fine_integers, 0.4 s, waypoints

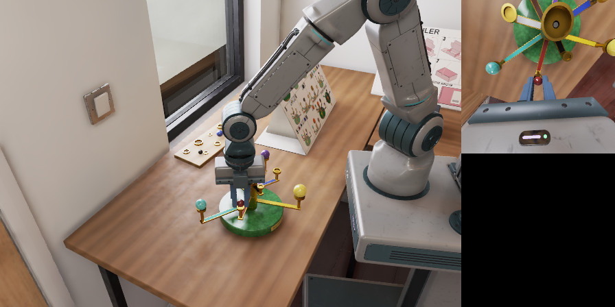R 449 167 135, 0 0 -100, -98 -19 0, 17. Base. Camera 338 831 758, 16 -80 -58, -98 -17 -3
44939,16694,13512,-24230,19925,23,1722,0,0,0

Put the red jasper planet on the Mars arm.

44924,16719,12987,-24230,19906,17,22,14,2,-1
